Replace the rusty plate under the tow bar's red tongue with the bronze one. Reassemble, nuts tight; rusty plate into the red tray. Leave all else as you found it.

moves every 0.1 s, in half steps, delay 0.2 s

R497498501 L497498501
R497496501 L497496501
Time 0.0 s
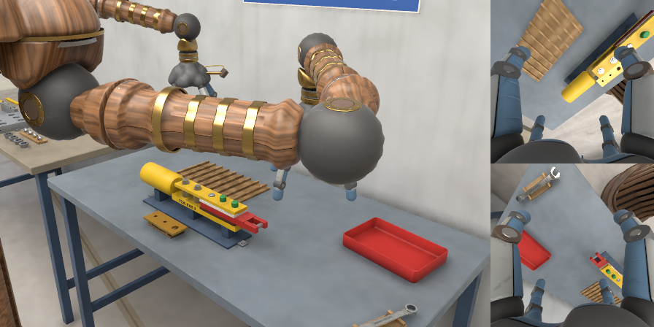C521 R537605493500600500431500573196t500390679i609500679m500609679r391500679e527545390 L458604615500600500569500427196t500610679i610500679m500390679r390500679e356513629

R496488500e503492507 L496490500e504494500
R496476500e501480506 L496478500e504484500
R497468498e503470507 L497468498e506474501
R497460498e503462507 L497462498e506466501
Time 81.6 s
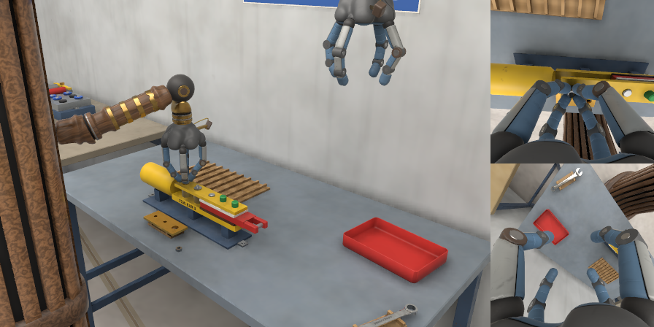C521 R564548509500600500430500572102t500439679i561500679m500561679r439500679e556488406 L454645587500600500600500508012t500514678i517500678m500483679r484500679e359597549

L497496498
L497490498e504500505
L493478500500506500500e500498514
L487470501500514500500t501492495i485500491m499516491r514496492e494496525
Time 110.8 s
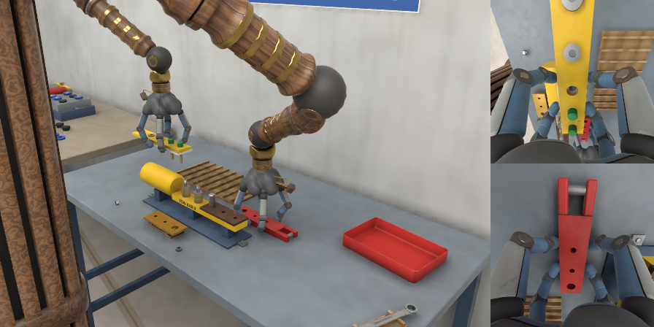C521 R514674570500600500400500497070t500455678i545507677m505544677r457493677e537552481 L433630626500600500502500600080t500550678i550499678m501451678r451502678e353495645

R496438495t500482500i516495501m496517501r478506500
R489422491t500488501i512496501r485504501e528464494
R480414487t500495501m499507501r493501501e529460492
R469410482499502502500r500500501e525464490
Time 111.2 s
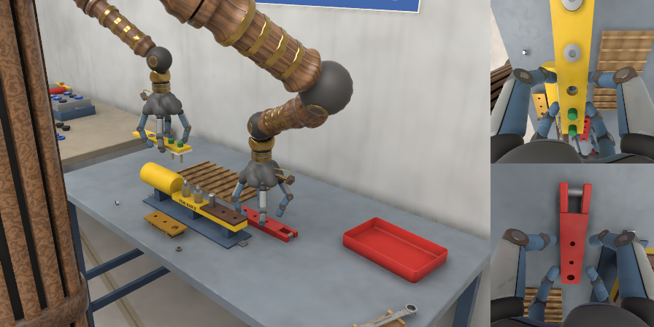C521 R513666569501600500400501498094t500442678i557503678m502556678r444498678e540549479 L433630626500600500502500600080t500550678i550499678m501451678r451502678e353495645

R457410477e523468491
R443428470499502502500m499500500
R428450463
R418474457499502502500
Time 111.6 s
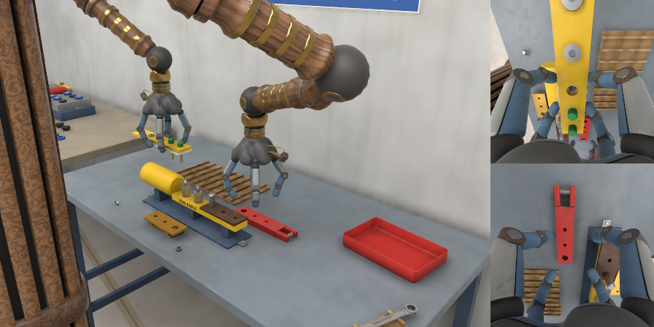C521 R507647566501600501400501499106t500437679i562501679m501563679r437500679e546540476 L433630626500600500502500600080t500550678i550499678m501451678r451502678e353495645

R417492456500504500500
R433506464
R454514475
R478514486
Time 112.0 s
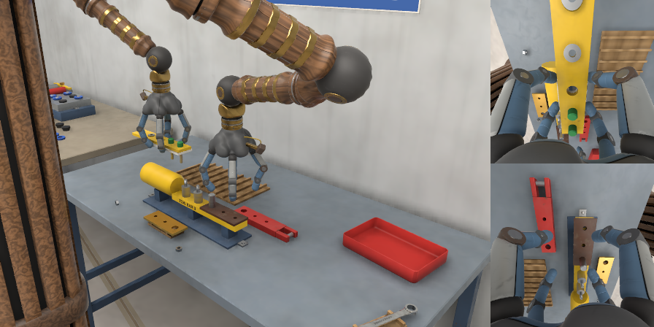C521 R488640557501600501400500501106t500437679i562501679m500562679r437500679e545544474 L433630626500600500502500600080t500550678i550499678m501451678r451502678e353495645

R494510494499500502500
hold
R500500496
hold
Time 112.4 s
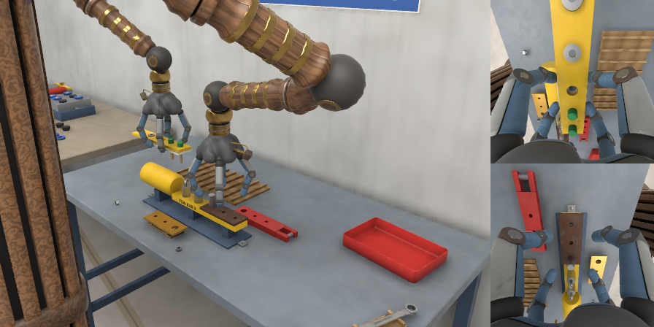C521 R483643555500600501400500501106t500437679i562501679m500562679r437500679e544545474 L433630626500600500502500600080t500550678i550499678m501451678r451502678e354495645

hold
R499498497
hold
hold
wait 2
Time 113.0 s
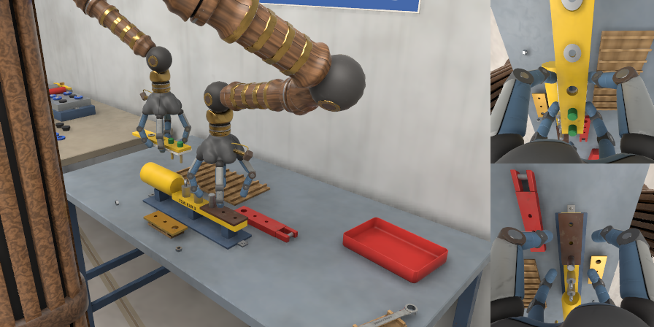C521 R483643555500600500400500501106t500437679i562501679m500562679r437500679e544545474 L433630626500600500502500600080t500550678i550499678m501451678r451502678e353495645

hold
R500500496
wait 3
R499508497
R500518496
R502532497
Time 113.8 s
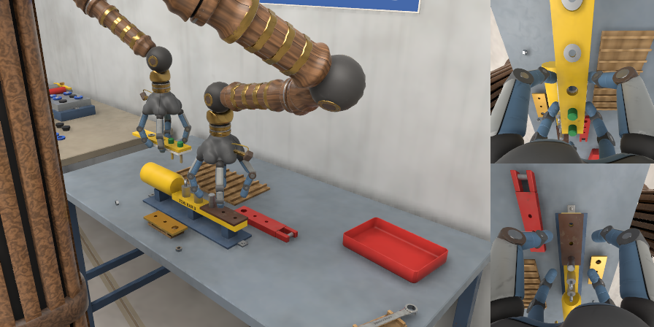C521 R484643555500600500400500501106t500437679i562501679m500562679r437500679e544546474 L433630626500600500502500600080t500550678i550499678m501451678r451502678e353495645

R504544498
R503548495
R503546495e487512509
R502534497e492508509
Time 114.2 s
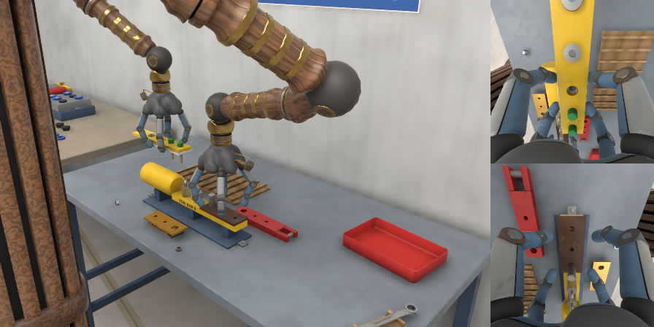C521 R484653555500600500400500501106t500437679i562501679m500562679r437500679e541550474 L433630626500600500502500600080t500550678i550499678m501451678r451502678e354495645

R502522497
R500510496
R499500497500500500500
hold
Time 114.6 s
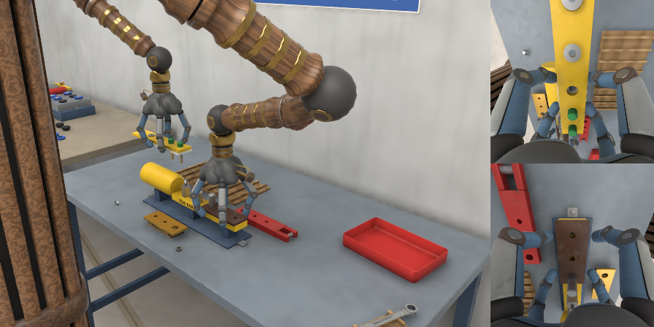C521 R485659555500600500400500501106t500437679i562501679m500562679r437500679e540551474 L433630626500600500502500600080t500550678i550499678m501451678r451502678e353495645

hold
Rt500503500i497499500m500497500r503500500
Rt500508500i492499500m500492500r509500500
Rt500512500i488500500m500488500r512500500
Rt500512500i488500500m500488500r512500500
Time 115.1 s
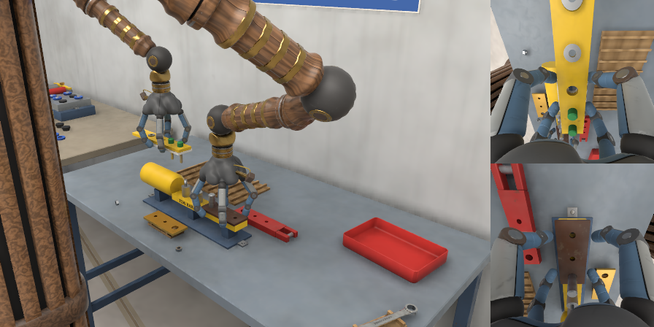C521 R485659555500600500400500501100t500440679i560500679m500560679r440500679e540551475 L433630626500600500502500600080t500550678i550499678m501451678r451502678e354495645

Rt500503499i495500499m500495499r505500499
Rt500505498i491499497m500490497r509500497
Rt500510496i484499495m499484495r515501495
Rt500511496i484499495m499484495r515501495
Rm497486496r514503496
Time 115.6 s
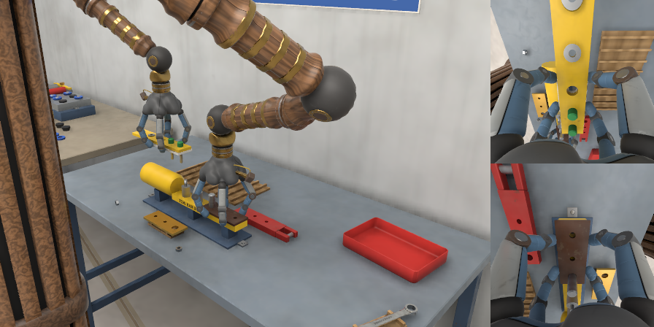C521 R485659555500600500400500501084t500448678i552501678m501551678r449499678e540551475 L433630626500600500502500600080t500550678i550499678m501451678r451502678e353495645

Rt500510497i487496496
Ri487495496
Ri487494496m496487496r513504496
Rr513505496
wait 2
Ri487493496m495487496
hold
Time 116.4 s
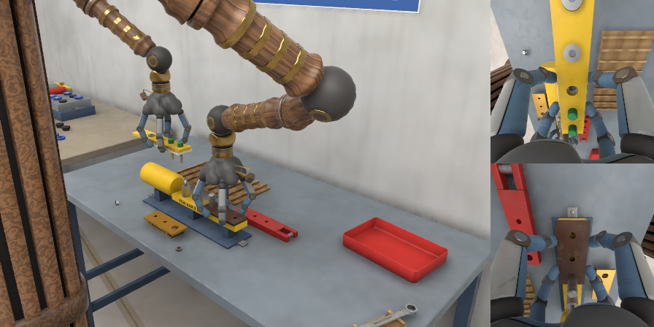C521 R485659555500600500400500501080t500449678i550502678m502549678r451498678e540551475 L433630626500600500502500600080t500550678i550499678m501451678r451502678e353495645

Ri487492496m494487496r512506496
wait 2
R499492497
R499486497i487491496m493487496r513507496
R500470496
R500454496
R499436497i487490496m492487496
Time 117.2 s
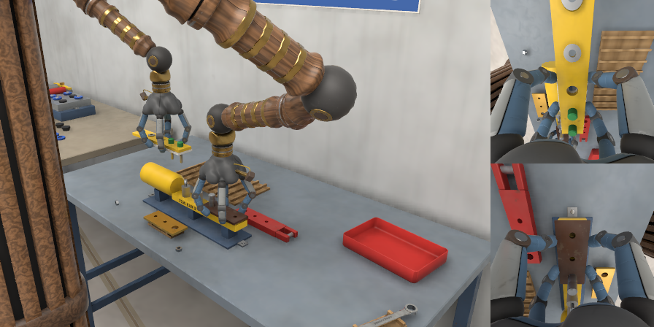C521 R485656555500600500400500501080t500449678i550501678m502549678r451498678e541550474 L433630626500600500502500600080t500550678i550499678m501451678r451502678e353495645

R502428497
R517434492
R536448488500502500500
R565468480i487489496m491487496r512508496
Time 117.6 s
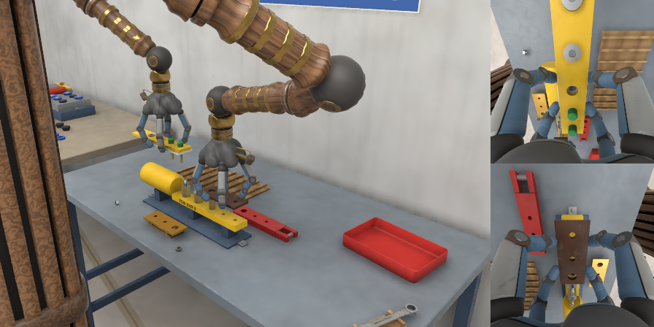C521 R485644555500600500400500501081t500449678i550501678m502549678r451498678e544546474 L433630626500600500502500600080t500550678i550499678m501451678r451502678e353495645

R593486474500502500500
R609494471
R615498469500502500500
R613500468500504500500
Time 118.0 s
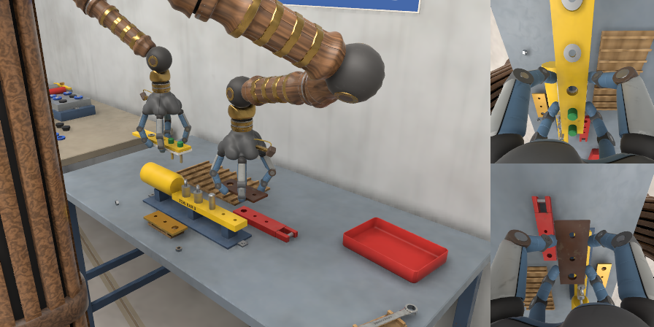C521 R502639551500600500400500503081t500449678i550501678m502549678r451498678e550539465 L433630626500600500502500600080t500550678i550499678m501451678r451502678e353495645

R613500468e518468457
R613498468498502499500m490487496r513509496e515468462
R615498469499504497500e511474464
R615498469501504498500e509478468
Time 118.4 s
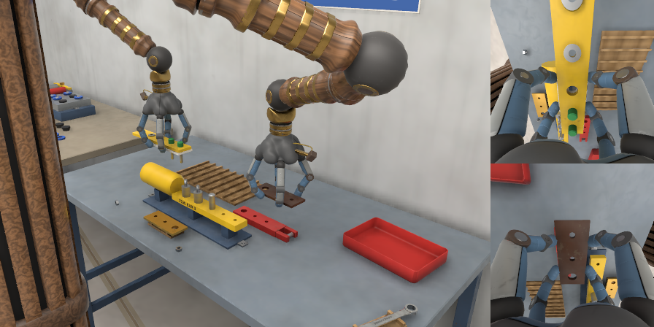C521 R527640545500600500400500504081t500449678i550501678m502549678r451498678e555532452 L433630626500600500502500600080t500550678i550499678m501451678r451502678e353495645

R615498469e507482474
R613498468501502498500e506484480
R612498470501504498500e505486489
R611502472m489487496e503492495
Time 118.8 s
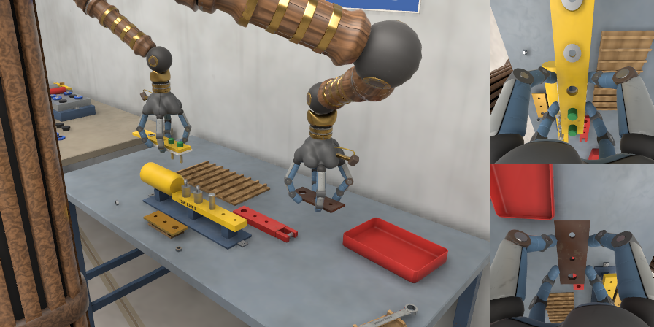C521 R556641538500600500400500507081t500449678i550501678m502549678r451498678e557526442 L433630626500600500502500600080t500550678i550499678m501451678r451502678e353495645

R609510471501502498500e501502503
R602526471e497512512
R596538474501504498500e494524527
R589548476e489534536
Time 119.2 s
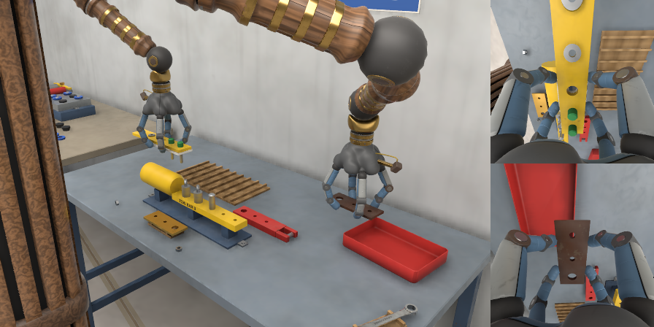C521 R578643532500600500400500508081t500449678i550501678m501549678r451498678e557525440 L433630626500600500502500600080t500550678i550499678m501451678r451502678e353495645

R581548478e489534543
R556536484e491526540
R535520489500502496500r513510496
R513506494
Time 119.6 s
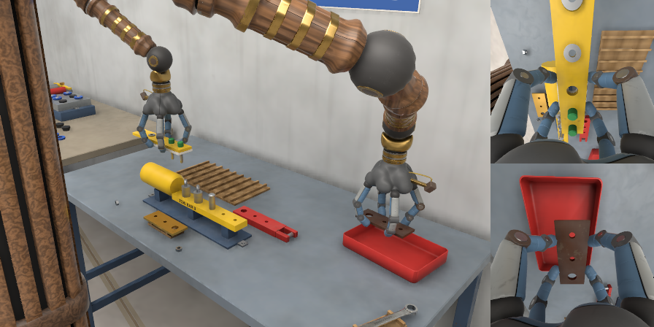C521 R599655527499600500400499510081t500449678i550501678m501549678r451498678e555532447 L434630626500600500502500600080t500550678i550499678m501451678r451502678e353495645

R500498496499500497500
hold
hold
hold
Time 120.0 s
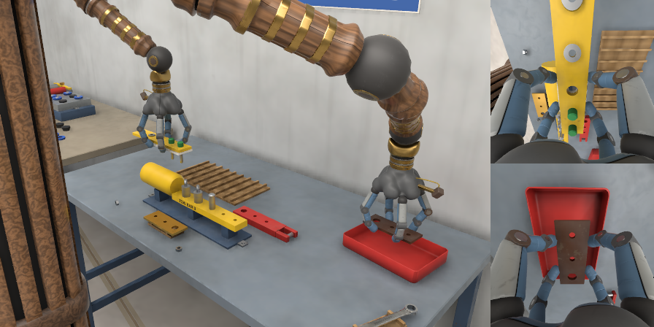C521 R601657526500600500401500510081t500449678i550501678m501549678r451498678e554533448 L433630626500600500502500600080t500550678i550499678m501451678r451502678e353495645

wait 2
R498494499
hold
R497496498
R497496498
hold
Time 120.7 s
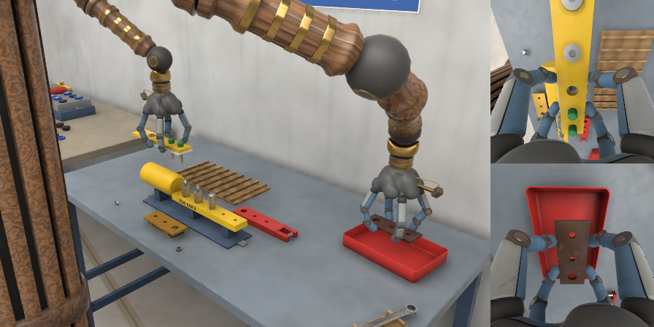C521 R601657527501600500401501510081t500449678i550501678m501549678r451498678e554533448 L433630626500600500502500600080t500550678i550499678m501451678r451502678e353495645

hold
R501502498
R501512498
R503528499
R506540499502502501500
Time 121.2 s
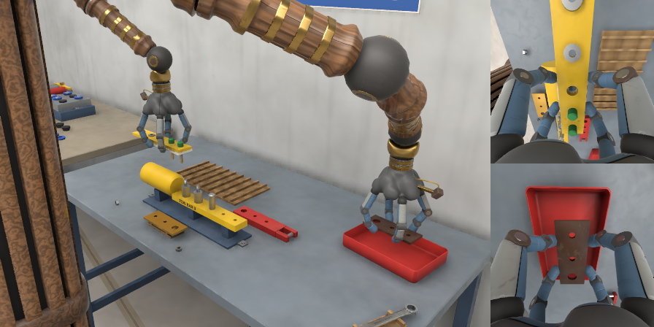C521 R601658527501600500401501510081t500449678i550501678m501549678r451498678e554533449 L433630626500600500502500600080t500550678i550499678m501451678r451502678e353495645

R506544499
R506542499500502500500
R503532499
R499522497
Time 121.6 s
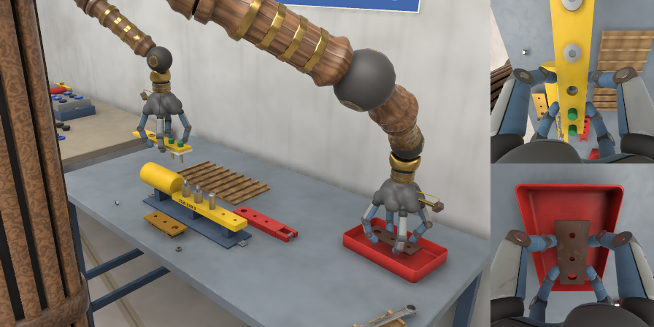C521 R603668527499600500401499511081t500449678i550501678m501549678r451498678e551540454 L433630626500600500502500600080t500550678i550499678m501451678r451502678e353495645

R499512497
R497506498
hold
hold
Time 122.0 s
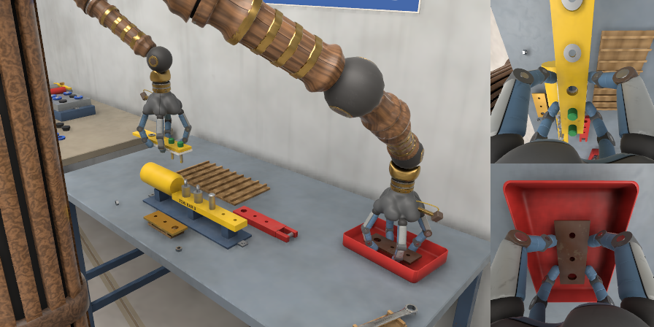C521 R603673527499600500401499512081t500449678i550501678m501549678r451498678e548544459 L433630626500600500502500600080t500550678i550499678m501451678r451502678e353495645

hold
R499498497t500505499i493496498m496493498r506504498
Rt500499500i499500500m500499500r501500500
Ri501500500m500501500r499500500
Rt500498500i502499500m499502500r498501500
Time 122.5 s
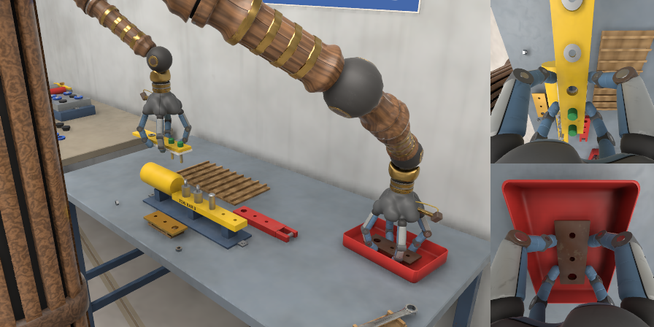C521 R603674527500600500401500512081t500449678i550501678m501550678r451498678e547544460 L433630626500600500502500600080t500550678i550499678m501451678r451502678e353495645

Rt500498500i502499500m499503500r498501500
Rt500497500i503499500m499503500r497501500
Rt500493500i508499500m499508500r492501500 L499490497
Rt500492501i510499501m499507501r491501501
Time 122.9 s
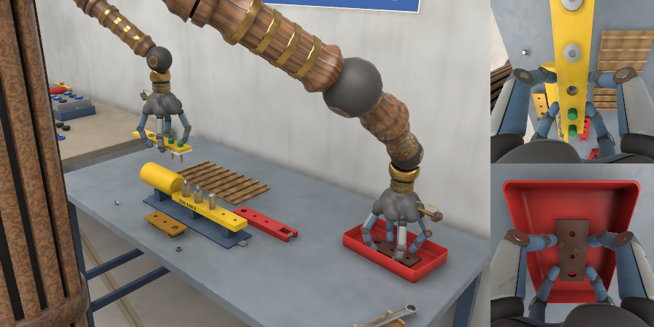C521 R603674527500600500401500512085t500447678i551501678m501551678r449498678e547544460 L433630626500600500502500600080t500550678i550499678m501451678r451502678e353495645

Rt500495501i510499501m499506501r494501501
R497498498t500499501i507499501m499504501r496501501
R497498498t500501500i505499501r497501501
R498496496m500503501e499496516
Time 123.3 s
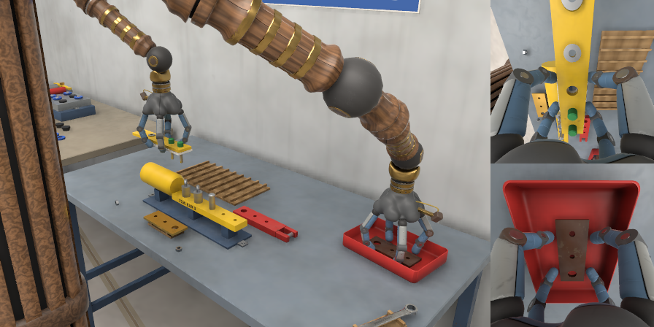C521 R603674527500600500401500512099t500439679i560500678m500558679r441499678e548544460 L433630626500600500502500600080t500550678i550499678m501451678r451502678e353495645

R498484496i501500501m500502500e506488506
R497466498i499500500m500500499
R495448497i496500500m500499500r501500500
R494434498500504500500m500499500
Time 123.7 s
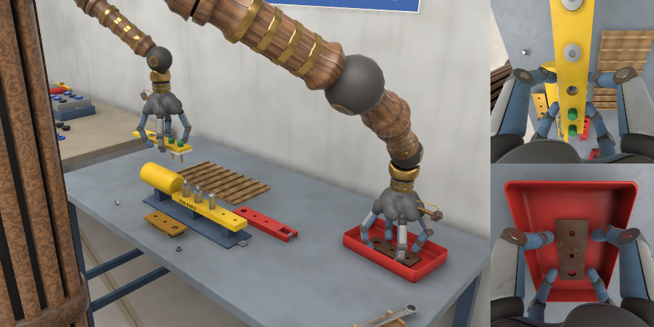C521 R603671527500600500401500512102t500440679i564499679m500561679r439500679e549541457 L433630626500600500502500600080t500550678i550499678m501451678r451502678e353495645

R477436502500512500500
R451446506501526503500e516470475
R425460513501538503500e503494469
R405468518499550502500e488522466
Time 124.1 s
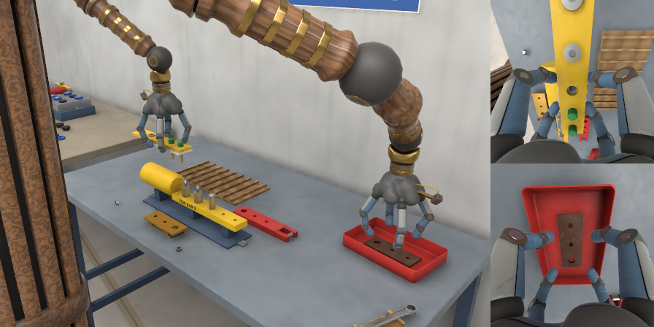C521 R601660528500600500401500516101t500440679i561499679m500560679r439500679e553536450 L433630626500600500502500600080t500550678i550499678m501451678r451502678e353495645

R394472520500556500500
R391474522500558500500
R390476519501558503500
R389476521501556503500
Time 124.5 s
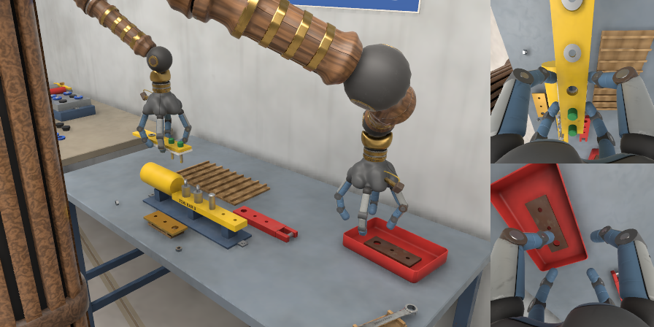C521 R579651532501600500416501555101t500440679i561499679m500560679r440500679e552537439 L433630626500600500502500600080t500550678i550499678m501451678r451502678e353495645

R392474521499556502500e485528505
R392474521499556502500e482530510
R393476519499558502500e476538511
R392476521501558503500e471546515
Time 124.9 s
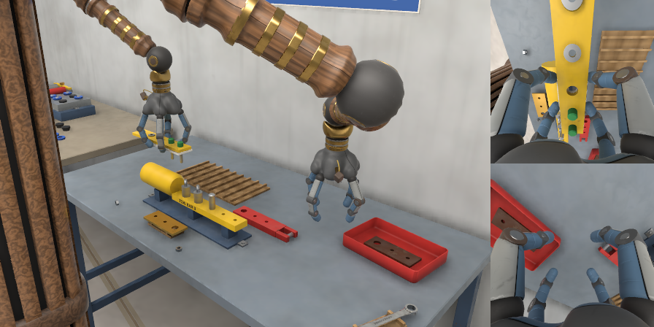C521 R558646537501600501443500582101t500440679i561499679m500560679r440500679e549542437 L433630626500600500502500600080t500550678i550499678m501451678r451502678e353495645

R392478521501556503500e468552520
R392484521499556502500e462556526
R390490519500558500500e454560530
R390496519500558500500e452558533
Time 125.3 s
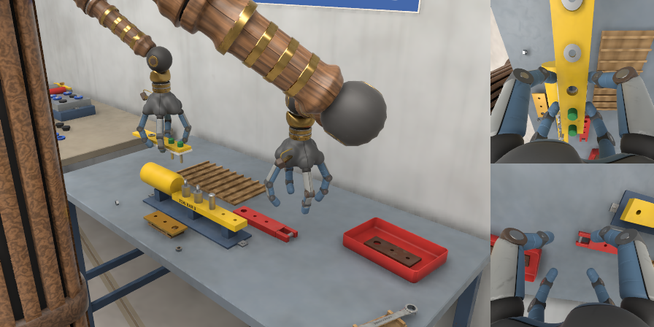C521 R531641543500600500490500599101t500440679i560499679m500560679r440500679e540555440 L433630626500600500502500600080t500550678i550499678m501451678r451502678e353495645

R393500519500558500500e455550540
R393500519500558500500e448552540
R390498519500558500500e432562539
R390498519500558500500e423564538
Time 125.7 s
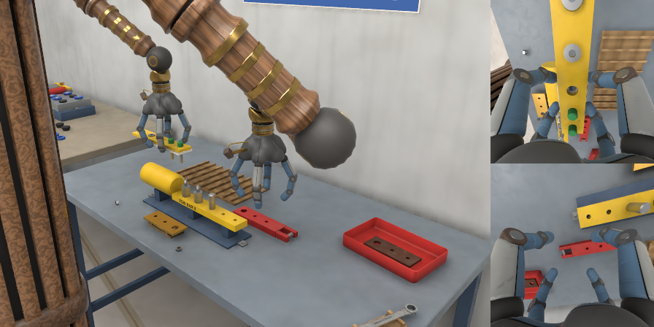C521 R507640548501600500534500594101t500440679i560499679m500560679r440500679e529568447 L433630626500600500502500600080t500550678i550499678m501451678r451502678e354495645

R390500519502558501500e417562537
R391500518502558501500e410558537
R391500518500558500500e404554538
R391500518500558500500e397550538
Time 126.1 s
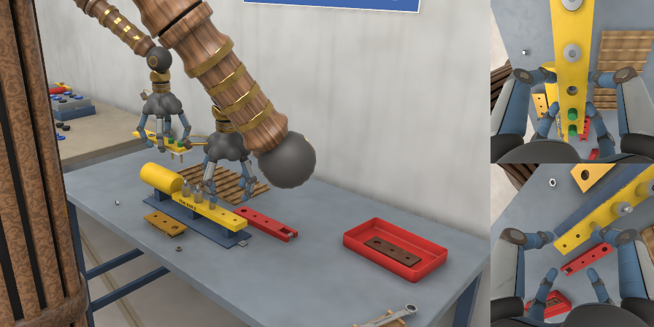C521 R485640553500600500568500573101t500440679i560499679m500560679r440500679e516579453 L433630626500600500502500600080t500550678i550499678m501451678r451502678e354495645

R393502519500558500500e395544534
R397506519501556498500
R406524516503550499500
R421548511503542499500
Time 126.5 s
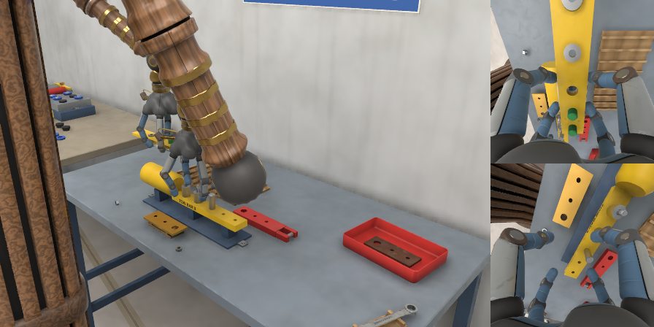C521 R458640558500600499595501530101t500440679i560499679m500560679r440500679e487592462 L433630626500600500502500600080t500550678i550499678m501451678r451502678e354495645

R442560508503530499500e443514504
R463560505503520499500e466508502
R482546503503510499500e481504500
R494526498e493500500
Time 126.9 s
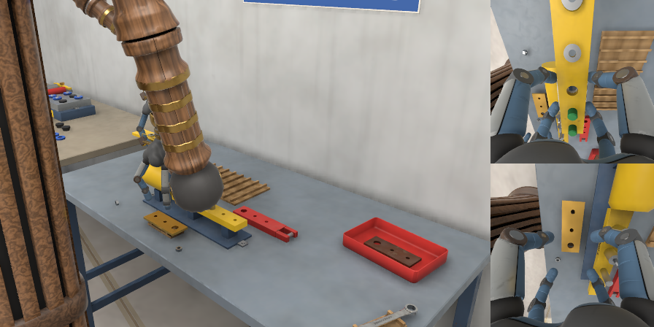C521 R442651561500600499600500502101t500440679i560499679m500560679r440500679e472596463 L433630626500600500502500600080t500550678i550499678m501451678r451502678e354495645

R501510498e502498501
R502502497502500501500e503500502
hold
hold
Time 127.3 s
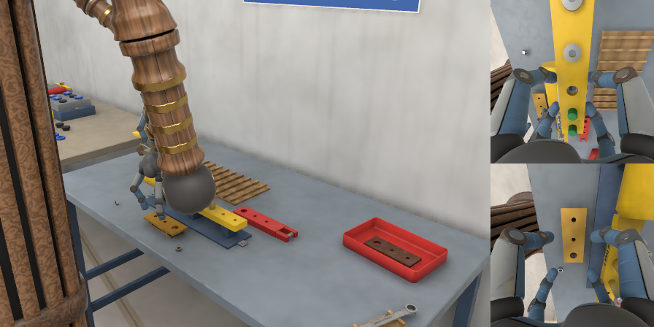C521 R441656562500600499600500499101t500440679i560499679m500560679r440500679e471596463 L433630626500600500502500600080t500550678i550499678m501451678r451502678e354495645

hold
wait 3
R503498492
hold
hold
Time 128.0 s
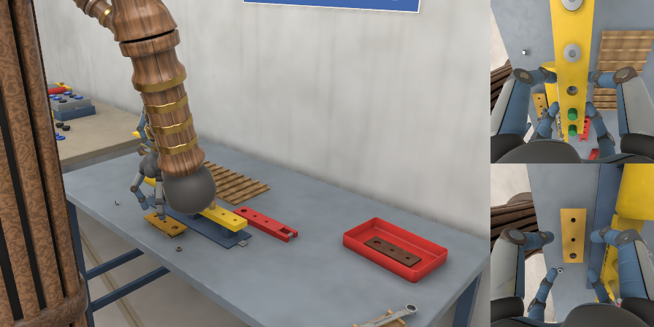C521 R441656562500600500600500499101t500440679i560499679m500560679r440500679e471596462 L433630626500600500502500600080t500550678i550499678m501451678r451502678e354495645

hold
R502508494
R502518494
R500532496
R500544496
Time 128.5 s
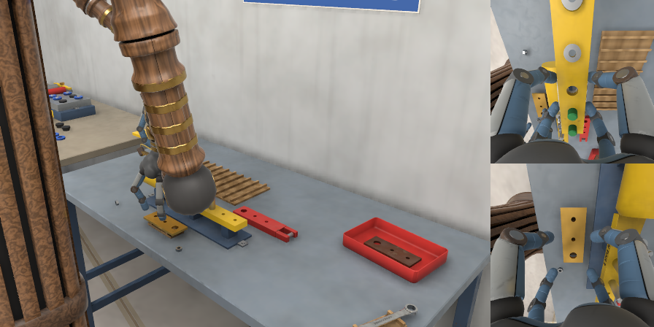C521 R441658562500600500600500499101t500440679i560499679m500560679r440500679e471596462 L433630626500600500502500600080t500550678i550499678m501451678r451502678e354495645

R502550494
R503546495e503498502
R502534497
R500522496
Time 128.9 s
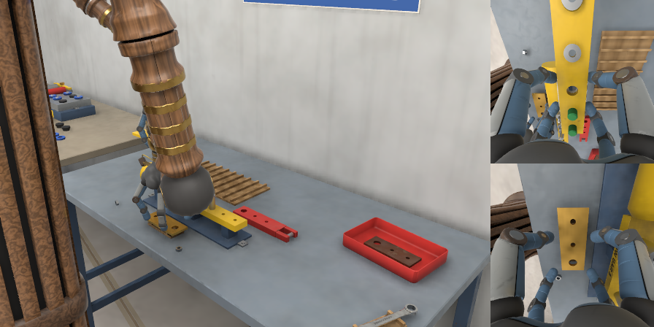C521 R442668562500600499600500499101t500440679i560499679m500560679r440500679e470596461 L433630626500600500502500600080t500550678i550499678m501451678r451502678e354495645

R500510496
hold
hold
hold
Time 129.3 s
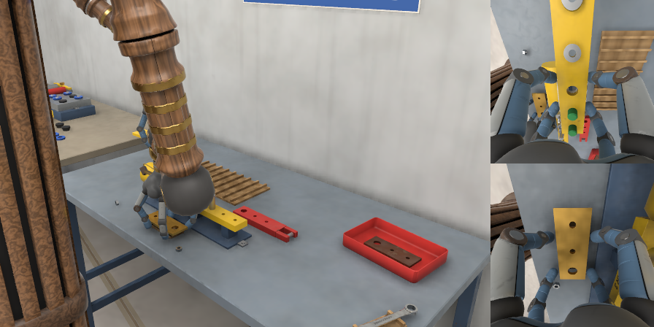C521 R442673562500600499600500499101t500440679i560499679m500560679r440500679e470596461 L433630626500600500502500600080t500550678i550499678m501451678r451502678e354495645

hold
Rt500506500i494501500m500494500r507500500
Rt500511500i488501500m500489500r512500500
Rt500502500i496500499m500497500r504500499
Rt500507498i488500497m500489497r511500497
Rt500512496i482499494m500481494r518500494
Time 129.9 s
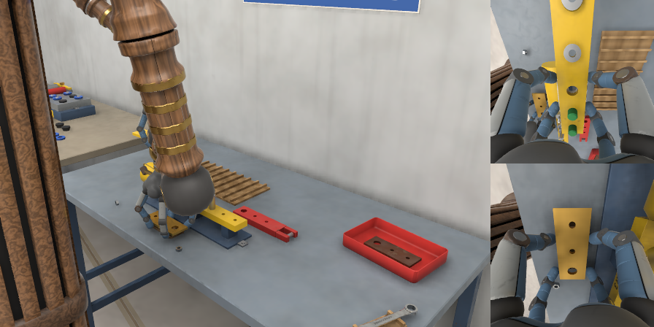C521 R442672562500600500600500499087t500447679i554500679m500554679r447500679e470596461 L433630626500600500502500600080t500550678i550499678m501451678r451502678e354495645

Rt500517495i476500492m500475492r524500492
Ri479498493m498479493r521502493
Ri481496494m495482494r518505494
Ri482493494m494483495
